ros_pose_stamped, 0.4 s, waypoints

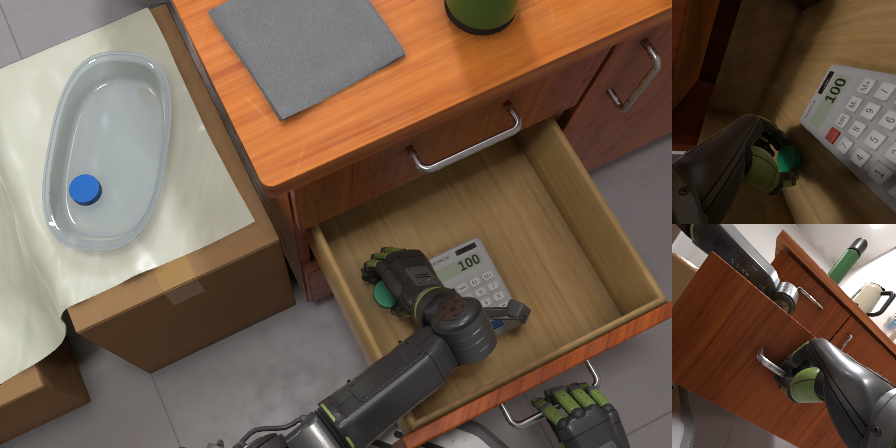R 286 -101 402, 46 46 -76, 53 55 65, 0, tips 15 48 122, 23 52 126, 4 48 124, -13 47 121, -28 58 110. L 383 138 335, -18 29 -94, -86 -51 0, 37, tips 15 -21 124, 21 -73 125, 4 -74 125, -12 -69 122, -28 -71 109. Camera 107 124 1485, 29 11 -95, 33 -94 -1
right_pose: {position: {x: 0.2863, y: -0.1006, z: 0.4019}, orientation: {x: 0.354, y: 0.870, z: 0.317, w: 0.133}}
right_gripper: {position: 0.0000}
right_thumb: {thumb_x: 0.0146, thumb_y: 0.0482, thumb_z: 0.1221}
right_index: {index_x: 0.0226, index_y: 0.0522, index_z: 0.1256}
right_middle: {middle_x: 0.0041, middle_y: 0.0481, middle_z: 0.1237}
right_ring: {ring_x: -0.0127, ring_y: 0.0470, ring_z: 0.1209}
right_little: {little_x: -0.0278, little_y: 0.0584, little_z: 0.1096}
left_pose: {position: {x: 0.3834, y: 0.1377, z: 0.3349}, orientation: {x: -0.855, y: 0.488, z: 0.151, w: 0.085}}
left_gripper: {position: 0.0371}
left_thumb: {thumb_x: 0.0153, thumb_y: -0.0214, thumb_z: 0.1242}
left_index: {index_x: 0.0208, index_y: -0.0728, index_z: 0.1251}
left_middle: {middle_x: 0.0044, middle_y: -0.0742, middle_z: 0.1247}
left_ring: {ring_x: -0.0123, ring_y: -0.0689, ring_z: 0.1216}
left_little: {little_x: -0.0277, little_y: -0.0713, little_z: 0.1094}

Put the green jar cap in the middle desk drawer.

right_pose: {position: {x: 0.2854, y: -0.1016, z: 0.4026}, orientation: {x: 0.356, y: 0.869, z: 0.317, w: 0.133}}
right_thumb: {thumb_x: 0.0190, thumb_y: 0.0743, thumb_z: 0.1076}
right_index: {index_x: 0.0198, index_y: 0.0334, index_z: 0.1163}
right_middle: {middle_x: 0.0047, middle_y: 0.0425, middle_z: 0.1209}
right_ring: {ring_x: -0.0121, ring_y: 0.0444, ring_z: 0.1192}
right_little: {little_x: -0.0274, little_y: 0.0550, little_z: 0.1089}
left_pose: {position: {x: 0.3833, y: 0.1393, z: 0.3345}, orientation: {x: -0.855, y: 0.489, z: 0.150, w: 0.086}}
left_gripper: {position: 0.0223}
left_thumb: {thumb_x: 0.0163, thumb_y: -0.0360, thumb_z: 0.1206}
left_index: {index_x: 0.0204, index_y: -0.0651, index_z: 0.1235}
left_middle: {middle_x: 0.0047, middle_y: -0.0675, middle_z: 0.1228}
left_ring: {ring_x: -0.0123, ring_y: -0.0693, ring_z: 0.1217}
left_little: {little_x: -0.0277, little_y: -0.0715, little_z: 0.1093}
